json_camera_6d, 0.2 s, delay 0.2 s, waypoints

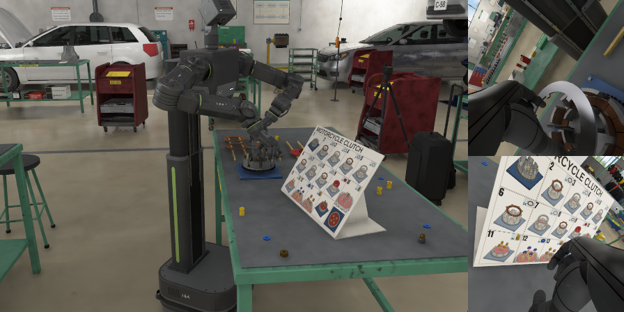R 133 12 1562, 0 95 32, 90 13 -41, 20, tips 14 17 90, 14 62 92, 5 37 62, -8 34 56, -18 33 50. L 113 -58 1850, 1 100 9, 100 -1 -3, 46, tips 14 -1 106, 13 -81 106, 5 -37 63, -8 -34 56, -18 -33 50. Base. Camera 1504, 0 -95 -31
{"right": {"position": [0.133, 0.012, 1.562], "rotation": [0.430, -0.286, 0.856, 0.903, 0.134, -0.409], "gripper": 0.020, "thumb": [0.014, 0.017, 0.090], "index": [0.014, 0.062, 0.092], "middle": [0.005, 0.037, 0.062], "ring": [-0.008, 0.034, 0.056], "little": [-0.018, 0.033, 0.050]}, "left": {"position": [0.113, -0.058, 1.850], "rotation": [0.026, -0.089, 0.996, 1.000, -0.008, -0.027], "gripper": 0.046, "thumb": [0.014, -0.001, 0.106], "index": [0.013, -0.081, 0.106], "middle": [0.005, -0.037, 0.063], "ring": [-0.008, -0.034, 0.056], "little": [-0.018, -0.033, 0.050]}, "base": [0.000, 0.000, 0.000]}

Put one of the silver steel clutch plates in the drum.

{"right": {"position": [0.133, 0.012, 1.562], "rotation": [0.430, -0.286, 0.856, 0.903, 0.134, -0.409], "gripper": 0.021, "thumb": [0.014, 0.017, 0.090], "index": [0.014, 0.062, 0.092], "middle": [0.005, 0.036, 0.061], "ring": [-0.009, 0.034, 0.055], "little": [-0.018, 0.033, 0.050]}, "left": {"position": [0.114, -0.047, 1.854], "rotation": [0.019, -0.090, 0.996, 1.000, -0.003, -0.019], "gripper": 0.081, "thumb": [0.012, 0.038, 0.086], "index": [0.013, -0.115, 0.086], "middle": [0.005, -0.037, 0.062], "ring": [-0.008, -0.034, 0.056], "little": [-0.018, -0.033, 0.048]}, "base": [0.000, 0.000, 0.000]}
